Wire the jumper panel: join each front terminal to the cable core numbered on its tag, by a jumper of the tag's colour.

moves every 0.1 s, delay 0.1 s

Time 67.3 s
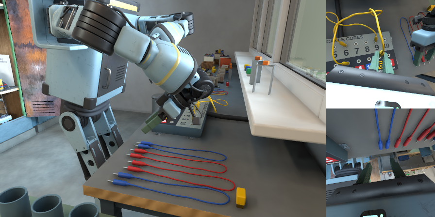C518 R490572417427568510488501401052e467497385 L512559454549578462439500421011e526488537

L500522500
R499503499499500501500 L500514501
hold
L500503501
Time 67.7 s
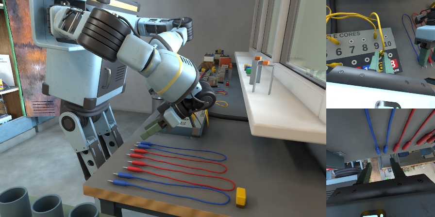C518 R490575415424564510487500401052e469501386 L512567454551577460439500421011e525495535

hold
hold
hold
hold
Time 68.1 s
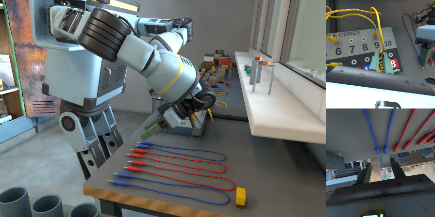C518 R490576415424564510487500401052e470501387 L512567454550577460439500421011e525495535

hold
hold
hold
hold
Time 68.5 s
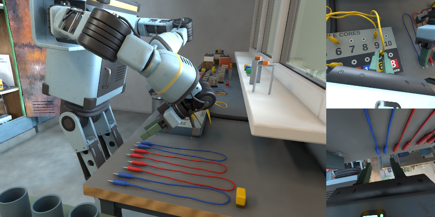C518 R490576415424564510487500401052e469501386 L512567454550577460439500421011e525495535

hold
L499500500
L498501500499500500500
hold
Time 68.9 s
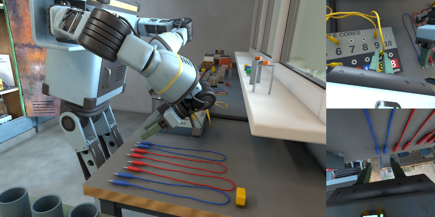C518 R490575415424564510487500401052e469501386 L512567454551577460439500421011e525495535

L499502500
L499502500
L499504500
L500506500
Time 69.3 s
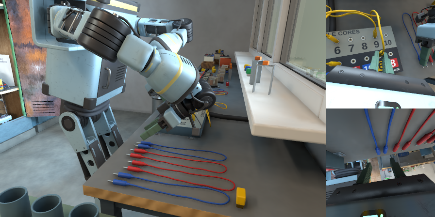C518 R490576415424564510487500401052e469501386 L512568454551576460439499421011e525496535

L500507500
L500507500
L500506500
L500504500
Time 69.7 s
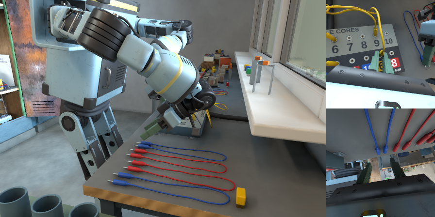C518 R490575415424564510487500401052e469501386 L511571454550576460439499421011e525498535

hold
hold
R501501500504500499465 L501507500500500501500
R501502500508501498500 L500512500501500502500e499504499
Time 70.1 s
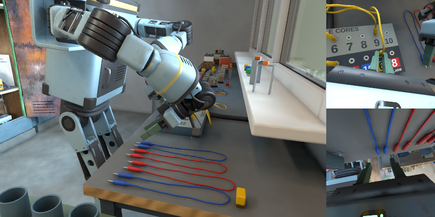C518 R490576415424564510487500401052e469501387 L511572454551576460439499421011e525498535

R500503499512502498500 L500514500e499504498
R501503498516502498500 L500515501
R501504498517503497500 L500512501502500502500
R501504498517503497500e492506495 L500510501
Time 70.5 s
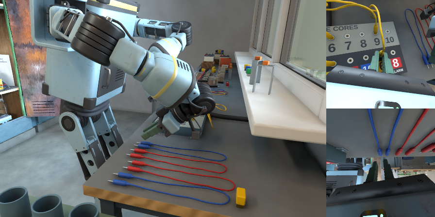C518 R490577415427563525485520403017e466503385 L512574454551576459439498421011e525500535

R501504498517503497500e494506497 L500505500501501501500
R502503499517503497500 L500500500500500500500
R502502499514502498500 L500498500
R500502500510501498500
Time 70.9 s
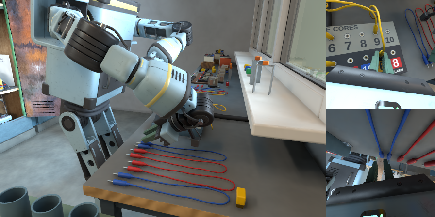C518 R490579414431558543482544412017e463506383 L512574454550576459439498421011e525499535

R500503502
R500505503501500500500
R501504502
R500503500
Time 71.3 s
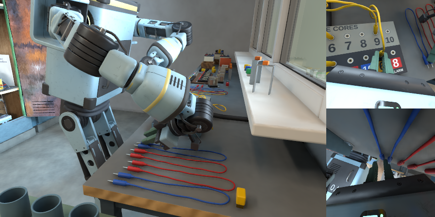C518 R490580415432556547483550415017e463509383 L512574454550577460439498421011e525499535

R499503498
R498504496499500500500
R499504498493500502500
R500505500486500503500
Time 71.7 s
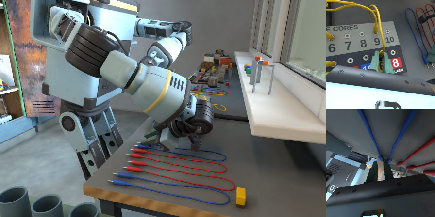C518 R490581414431556546482549414016e463509384 L512574454550577460439498421011e525499535

R500505501483500503500
R500505501482500503500
R500504502482500503500
R500504503482499503500e512493507
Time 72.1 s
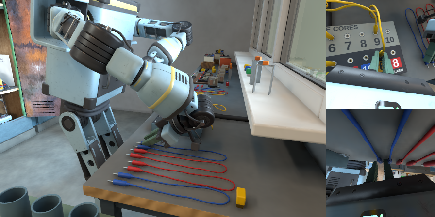C518 R490583415428562532480525405017e465508385 L512574454550577460439498421011e525499535

R500504501483499504500e514494508
R500504501484500503500e512497508
R500504500490500502500
R500503499497500500483
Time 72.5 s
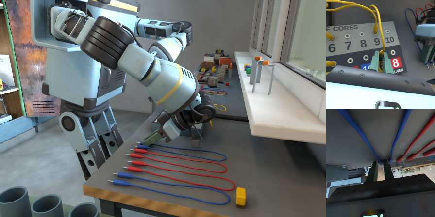C518 R491584416425564516480501402017e470505388 L512574454550577459439498421011e525499535

hold
hold
hold
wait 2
L500499500500500499513
